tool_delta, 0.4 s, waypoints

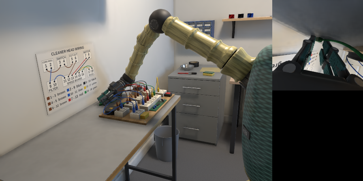R -233 469 1283, -70 41 -59, 64 0 -77, 23. Camera 499, -2 31 95, 100 6 0

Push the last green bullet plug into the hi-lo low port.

R503499501500500500477
